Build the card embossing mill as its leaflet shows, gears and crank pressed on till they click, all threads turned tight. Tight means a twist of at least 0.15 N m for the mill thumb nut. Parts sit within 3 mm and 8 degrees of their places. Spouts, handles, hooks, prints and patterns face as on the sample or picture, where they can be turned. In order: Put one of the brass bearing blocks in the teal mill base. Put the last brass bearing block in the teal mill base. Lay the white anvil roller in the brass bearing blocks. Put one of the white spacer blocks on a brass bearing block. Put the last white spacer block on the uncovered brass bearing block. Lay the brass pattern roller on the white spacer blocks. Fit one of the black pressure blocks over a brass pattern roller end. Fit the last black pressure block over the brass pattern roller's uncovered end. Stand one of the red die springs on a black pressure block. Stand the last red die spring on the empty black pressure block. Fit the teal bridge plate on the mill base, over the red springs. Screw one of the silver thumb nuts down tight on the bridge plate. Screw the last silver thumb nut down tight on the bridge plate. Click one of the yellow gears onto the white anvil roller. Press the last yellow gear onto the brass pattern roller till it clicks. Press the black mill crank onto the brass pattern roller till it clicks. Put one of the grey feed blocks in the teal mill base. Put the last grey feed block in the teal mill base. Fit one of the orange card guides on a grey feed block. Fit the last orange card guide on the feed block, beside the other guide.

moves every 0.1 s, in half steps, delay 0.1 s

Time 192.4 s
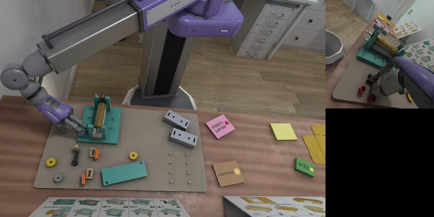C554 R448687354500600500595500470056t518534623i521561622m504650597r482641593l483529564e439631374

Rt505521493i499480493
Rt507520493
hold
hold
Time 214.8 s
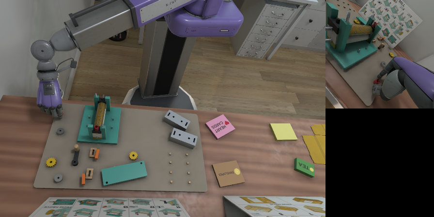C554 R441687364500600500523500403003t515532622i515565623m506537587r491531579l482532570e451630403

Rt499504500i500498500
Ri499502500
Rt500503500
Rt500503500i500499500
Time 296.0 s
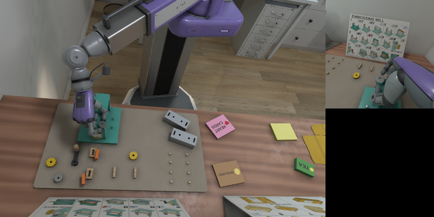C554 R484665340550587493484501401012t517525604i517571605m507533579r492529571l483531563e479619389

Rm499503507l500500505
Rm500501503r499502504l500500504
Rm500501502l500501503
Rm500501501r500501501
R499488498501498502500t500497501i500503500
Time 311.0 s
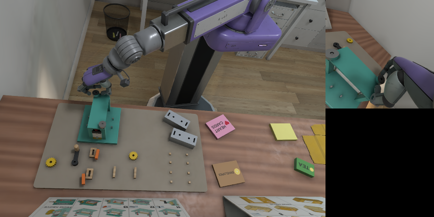C554 R474665371501600502406502467013t517525604i517571606m507535581r492529573l482531566e519611397

R496498502496392500500m499501503r500501502l500501502
R497498499497390499500r500501502l500500502
R496498497497382499500m500501503r500501502l500500502
R498496496497378499500r500501502
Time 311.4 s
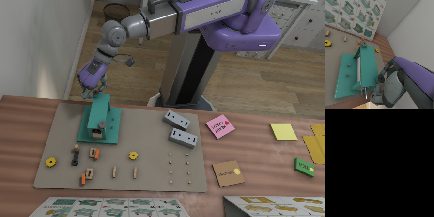C554 R473665371500600502457502410013t518525604i517571606m506536584r492530576l482532568e504611408

R498496496496376497500m500501502l500500502
R500496496498376496500m500500502r500501501
R501498497498376496500
R503498496499374498500l501500501
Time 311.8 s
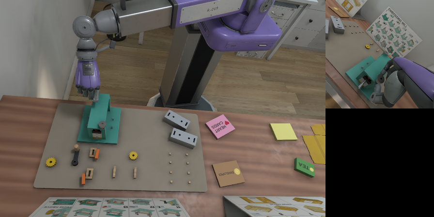C554 R473665371499600501542501409013t518525604i517571606m506536586r492531578l481532570e481611404

R503498496501376497500
R503496496501384497500
R502496499500400496500
R504496498501424497500
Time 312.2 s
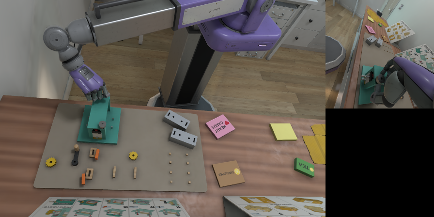C554 R473665370499600500591501459013t518525604i517571606m507536586r492531578l482532570e470612392

R502496499501460497500
hold
R501498502502498499500
hold
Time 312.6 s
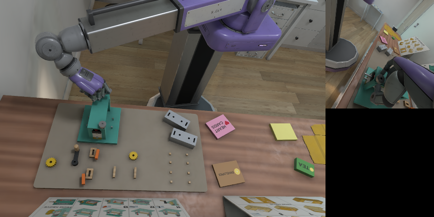C554 R473665370500600500599500484013t518525604i517571606m507536586r492531578l482532570e467612383

hold
R504498498500504500500t500503500i501496499
R504498498500510500500t500505500i501495499
R503498501500520500500i501495499
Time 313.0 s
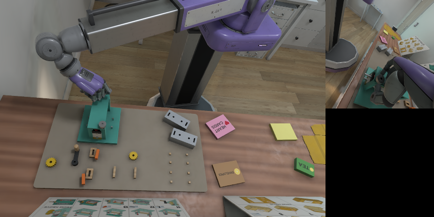C554 R473665370500600500598500481009t518527604i518568605m507536586r492531578l482532570e467612383

R501498502500532500500i500495499
R501498502500552500500i500495499
R500500500501574502500t500501500i500501500
R501500502499598503500t500499499i500498499
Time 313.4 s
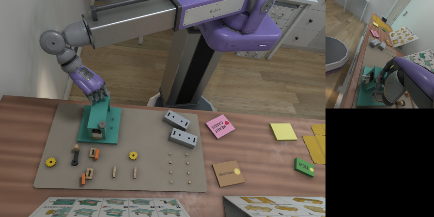C554 R473665370500600501586500448005t517530604i518565605m507536586r492531578l482532570e470612392

R499498503499614503500t500502499i501496498m500499497r500499497l501500498
R501498502498620501500t500505498i501492497m500498496r500499496l501499496
R501498502498622501500m500498496l502499496
R502498504499624503500t500507498i501492497m500498496r500499496l502499496
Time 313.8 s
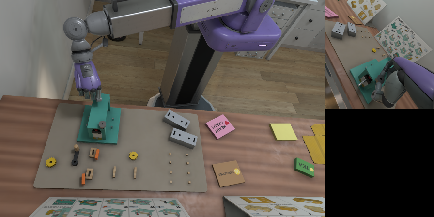C554 R473665370501600501530501405004t517530603i518564604m507535584r492530576l482531567e481611404

R502500504499624503500m500498496r500499496l502500496
R504500503499620503500m500499496r500499496l501499496
R504500503499618503500t501507497m500499496r500499496l501499496
R504500503502614504500m500499496r500499496l500499496
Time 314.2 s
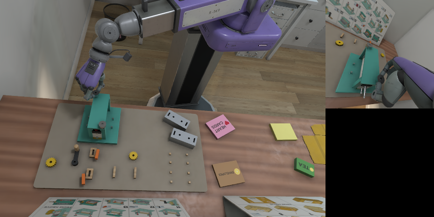C554 R473665371502600501447501416002t517531604i518564605m507533579r492529572l484530562e504611408

R503500501502610504500m500499496r500499496
R504498500502608504500m500499496r500499496
R504500498502610504500m500499496r500499496l500501499
R504500498502612504500
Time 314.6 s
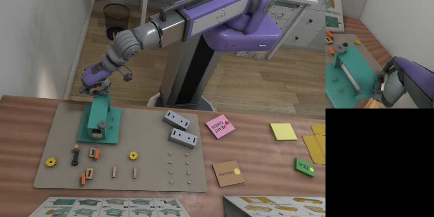C554 R474665372502600500401502488002t518531604i518564605m507532574r492528568l483530559e520611393

R502500499502618504500m500500497r500500497l500501499
R501500497503620501500
R501500497503624501500
R501500497504616500500m500501499r500501498
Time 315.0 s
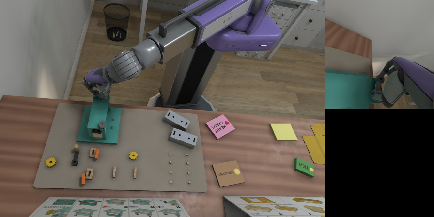C554 R474665371500600499425501567002t518531604i518564605m507532571r492528566l483531557e516611373

R499498498504602500500
R499498498504574498500
R500498500502538499500
hold
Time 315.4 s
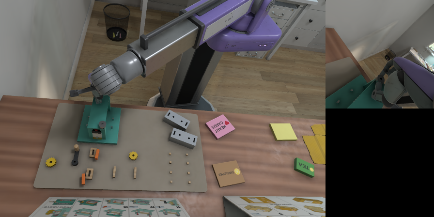C554 R474665371500600500470500595002t517531604i518564605m507532570r492529565l483531557e505612363

hold
R500498500502496499500t500505498i501493497r500500498
R500498500502490499500t500502499i500497499r500500499
R499498503500480500500t500499500i500501500r500500501
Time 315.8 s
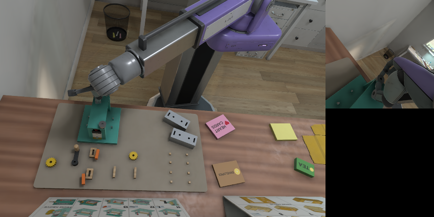C554 R474665371500600500468500595002t517531604i518564605m507532570r493529564l483531557e505612363

R501498502500468500500r500500501
R501500502500446500500t500499500i500501500
R499500503500426500500t500499500i500501500r500500499
R501500502500404500500t500497500i500503500
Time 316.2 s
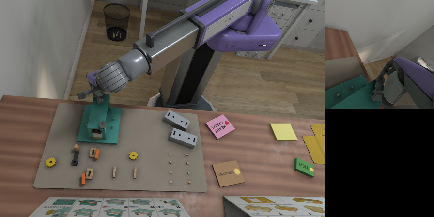C554 R474665371500600500443500582004t518530604i518566605m507532570r493529566l483531557e510612366

R501498502500386500500t499494501i499505500m500500504r500500503l500500502
R502498504500380500500t499494501m500502509r499500503l500499505
R500498504498378501500t499497500r499502509l500501509
R499498503498382501500t500500499m500503509l500500505
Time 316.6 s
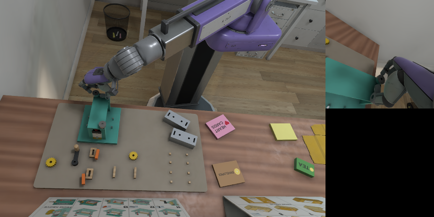C554 R474665371501600501401501516013t517524605i517570605m507533576r492529568l483530560e520611383

R498496501498390501500m499502508r500501505l500501504
R497496499497392499500r500501503l500500504
R497496499496392500500t500501500m500501505r500501504l499502506
R497498499496390500500i500499500
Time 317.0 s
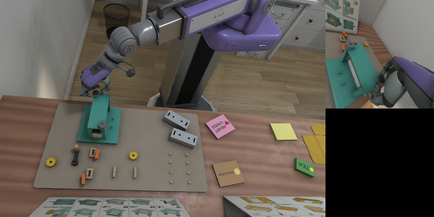C554 R473665371500600502425502434014t517524604i517571606m506535585r492531576l482531567e513611404

R499498498497384499500m500501502l500501502
R498498496497378499500l500500502
R498496496496376497500
R500496496498378496500l500500501
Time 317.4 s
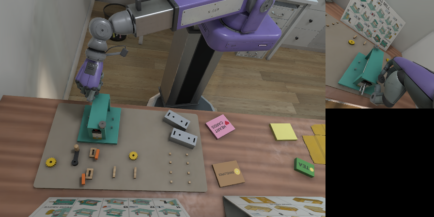C554 R473665371499600501500501400013t517525604i517570606m506536587r492531578l482532571e493611408

R501496497499378498500
R503498496501376497500
R503498496500374496500
R503498496500384496500
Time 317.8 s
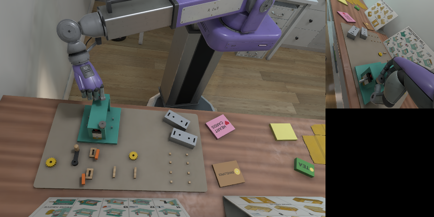C554 R473665371498600500568501427013t517525604i517570606m506536587r492531578l482532571e477611401

R504496498501396497500
R504496498503426496500
R502496499503462496500
R502498499502488499500
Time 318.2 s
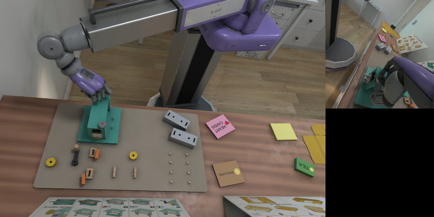C554 R473665370500600500599500484013t517525604i517570606m506536587r492531578l482532571e467612383

hold
hold
R502496499500506500500t500503500i500497500
R502496499500510500500t500505500i501495500
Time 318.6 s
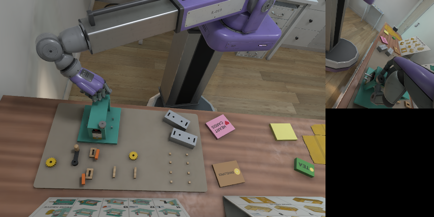C554 R473665370500600500599500483012t517526604i517570606m506536587r492531578l482532571e468612383

R501498502500520500500i501495499
R501498502500532500500i501495499
R501498502500554500500t500502500i500497499
R500498500500574500500i500499500
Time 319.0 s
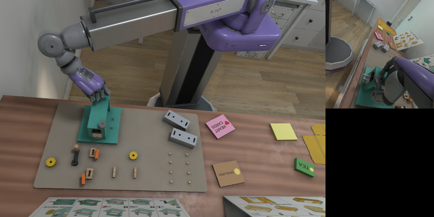C554 R473665370500600501594500466006t517530604i518566605m506536587r492531578l482532571e468612386

R501498502498596501500t500498499i500499499
R501498502498612501500t500501498i500496498m500500498r500500498l501500499
R501498502499622503500t500504498i501493497m500498496r500499496l501499496
R500498504499622503500t501506498i501492497m500498496l502499496
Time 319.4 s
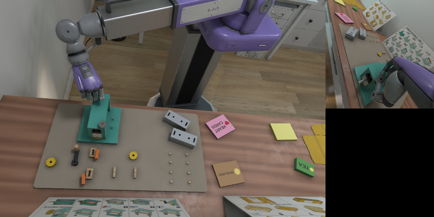C554 R473665370500600501539501408005t517530603i518564605m506536585r492531577l482532569e481611404

R502498504499622503500m500498496r500499496l502499496
R502500504501622502500t501507497i502492496m500498496r500499496l502500496
R504500503501620502500m500498496r500499496l501499496
R504500503499616503500m500499496r500499496l501499496
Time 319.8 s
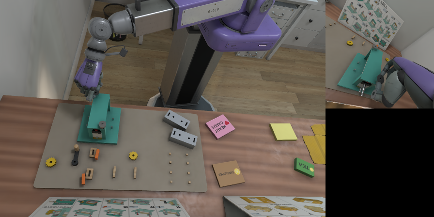C554 R473665371502600501455502411003t518531604i519564605m506533580r492530573l484531564e504611408

R505498502500612504500m500499496r500499496l501499496
R504498500502608504500m501499496r500499496
R504500498502608504500i501491496m501499496r500499496l500500498
R504500498502610504500m500499496r500499496l500501498
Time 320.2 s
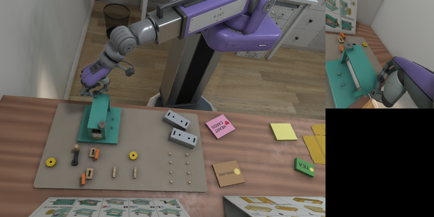C554 R474665372502600500405501469002t518531604i519564605m507532576r492529569l484530560e518611398

R504500498504614503500
R503500496503616501500m500500497r500500496l500501499
R501500497503622501500
R501500497504622500500
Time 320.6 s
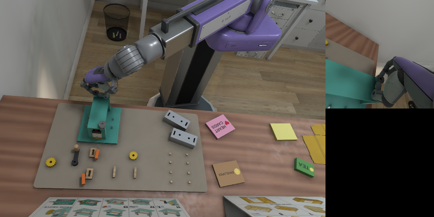C554 R474665371501600498413502549002t518531604i519564605m507532572r492528566l483531557e518611379

R501498497504616500500m500501498r499501497l501500500
R501498497504602500500
R499498498504574498500
R499498498504538498500
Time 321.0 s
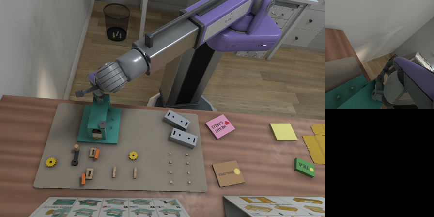C554 R474665371499600499461501592002t518531604i518564605m507532570r492529564l483531557e509611366

hold
hold
R498498501502496499500t501505498i501493497
R498498501502490499500t500502499i500497499r500500499l500500501
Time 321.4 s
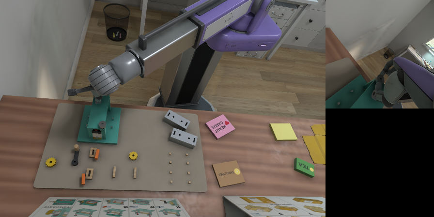C554 R474665371499600500470500595002t517531604i518564605m507533570r492529564l483531557e505612363

R500498500502480499500t500499500i500501500r501500500l501500500
R501500502502468499500r499500500l501500500
R499500503502446499500t500499500i500501500r499500500l501500500
R499498503502424499500t500499500i500501500r499500500
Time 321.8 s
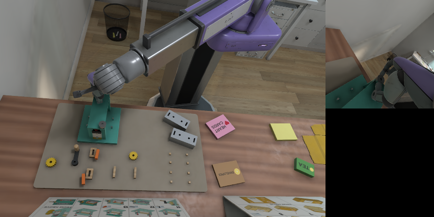C554 R474665371500600500449500586004t517530604i518565605m507533570r492529565l483531556e510612366

R501498502499402498500t500497500i500503500
R502500504500386500500t499494501i499505500m500500504r500500503l500500502
R500498504498378501500t499493501m500501510r500500505l500500505
R501498502498378501500t500497500m500501511r500502509l499501510
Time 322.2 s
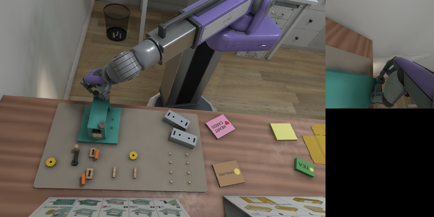C554 R474665371501600500404501528012t517524605i517570606m507533574r492529567l483531558e520611383

R498498501498382501500t500500499m499502511l500501507
R498498501499390503500t500502499m499503508r500502506
R498496501498392501500l500501502
R498496501498392501500t500501500r499501503l500501506
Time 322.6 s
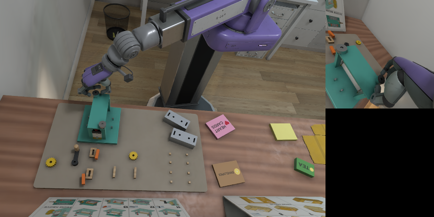C554 R474665371501600501414501450013t517524604i517571606m506535585r492531575l483532565e516611401

R497498499497390499500m500501502
R499498498497382499500
R498498496497376499500
R498498496497374499500
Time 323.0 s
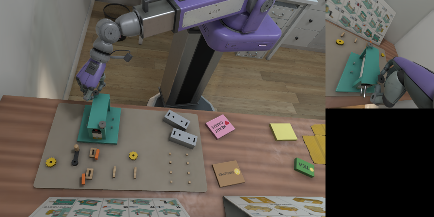C554 R473665371500600501467501406013t517525604i517571606m506536587r491532578l482532570e504611408

R500498496499376498500
R501498497499374498500
R503498496500376496500
R503498496500374496500
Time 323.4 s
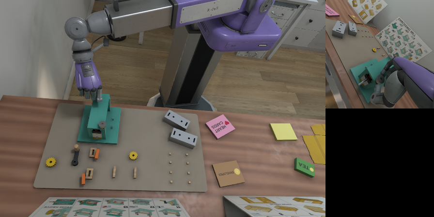C554 R473665371499600500560501420013t517525604i517571606m506536587r491532578l482532570e477612401

R503498496501382497500
R504496498501396497500
R504496498501424497500
R502496499501460497500
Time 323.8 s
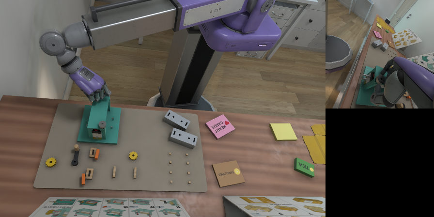C554 R473665370499600500597501474013t517525604i517571606m506536587r491532578l482532570e469612388

hold
hold
R503498501502504499500t500501500i500498500
R501498502502510499500t501505500i501495500
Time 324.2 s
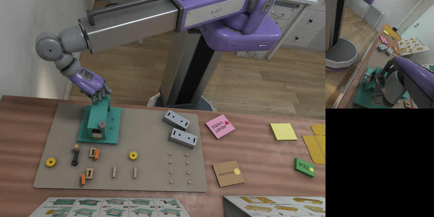C554 R473665370500600500599500483013t517525604i517571606m506536587r491532578l482532570e467612383

R501498502500520500500
R500498500501532502500i501495499
R500498500501552502500i500497499
R501498502498574501500t500501500i500500499
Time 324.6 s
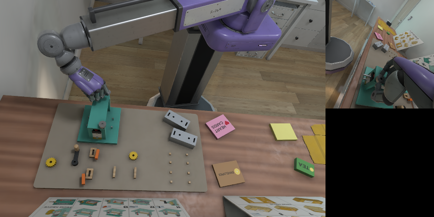C554 R473665370500600501592500461006t518530604i518566606m506536587r491532578l482532570e468612388

R501498502498598501500t500502500
R501498502498612501500t500503500
R501498502500622500500t500503500
R502498504501622502500t500501498i500497499m500500499
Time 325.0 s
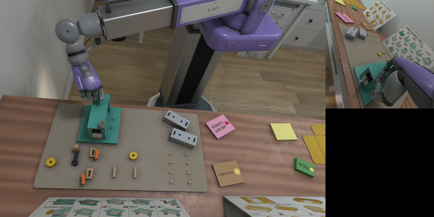C554 R473665371501600501540501408005t518531605i518567605m506536587r491532578l482532570e481612404

R502498504499622503500t500503498i500494498m500499496r501499496l500500498
R504500503499622503500t501506497i501492497m500498496l501499496
R504498503499622503500t501506497m500498496
R504498503500618504500t501507497i501493497m500498496r500499496l502500496
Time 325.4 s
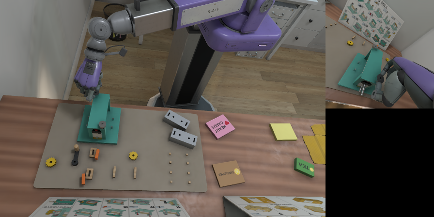C554 R473665371502600501455502411004t518531604i518565605m506535583r492531575l483531566e503611408

R504498500500612504500m500498496r500499496l502500496
R504498498502608504500t500508497m500499496r500499496
R504498498502608504500m500499496r500499496l501499496
R502498499502610504500m500499496r500499496l500499496
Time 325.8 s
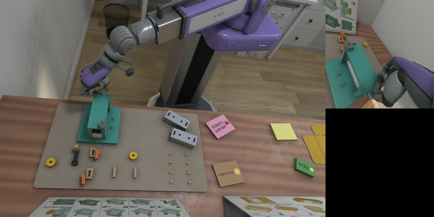C554 R473665372502600500409502459003t518531604i518565605m506533579r492530572l484531563e516611401

R502500499502614504500m500499496r500499496
R501498497504618503500m500499496r500499496l500500498
R501498497503622501500m501499496r500499496l500500498
R499498498503624501500
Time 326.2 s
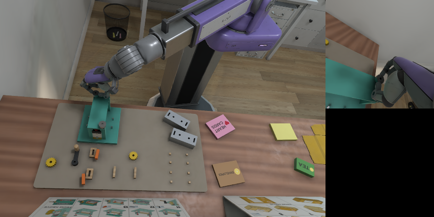C554 R474665371501600499413501549003t517530604i518565605m507532574r492528567l484530558e518611378

R499498498503618501500m500500497r500500496l500501499
R499498498504602500500
R499498498504574498500
R498498501504538498500
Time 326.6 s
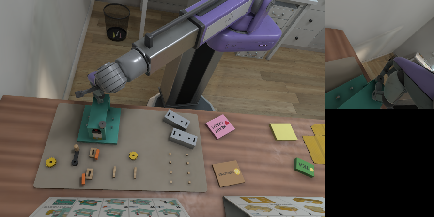C554 R474665371499600500465500594002t517531604i518565605m507532571r492528565l483531556e506612363

hold
R499498503502502499500
hold
hold
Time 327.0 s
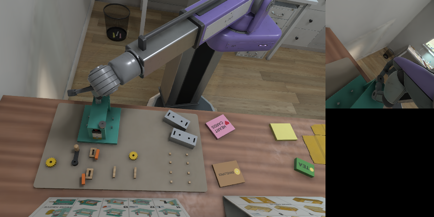C554 R474665371500600500471500596002t517531604i518565605m507532571r492528565l483531556e505612362

R501498502500500500500
hold
hold
hold
R501498502500500500500
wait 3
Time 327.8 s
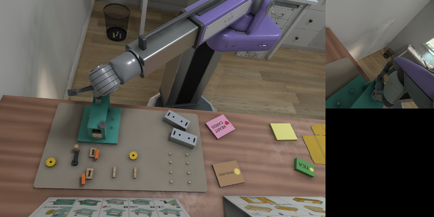C554 R475665371499600499471500596002t517531604i518565605m507532571r492528565l483531556e505612363

R498498501502496499500t501506497i501496498m500501499
R496498502502490499500t500502499i500499499m500500499
R496498502502480499500t500499500i500501500m500500501r500500501
R499498503500468500500m500500501r500500501
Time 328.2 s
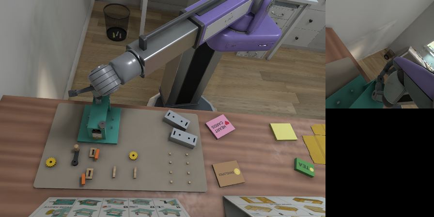C554 R474665371500600501464500593003t517530604i518565605m507532570r492528565l483531556e506612363

R501498502500446500500i500501500r500500499
R502498504500424500500t500499500i499502500r500500499
R502498504500402500500t500496501i500503501
R500498504500386500500t499494501i499504500
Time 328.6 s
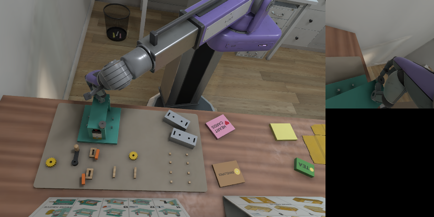C554 R474665371501600501423500564006t518528605i518567605m507532571r492528565l483531557e515611373

R499498503498380501500
R501498502497378499500t500498499m500500504r500500503l500500502
R500498500498382501500t500501498i500501500m500502509r500500505l499500508
R498498501496390502500m500502511r499502509l499500505
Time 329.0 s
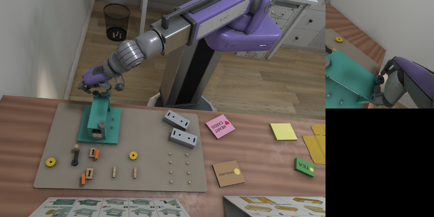C554 R474665371501600502401502485012t517524605i517570605m507532574r492528568l483531559e520611393

R498498501496392502500m500503510l499501506
R498496501498392501500m500501503r499501504
R497496499497390499500m500501503r500501504l500501506
R498498496497384499500m500501503r500501504l500501505
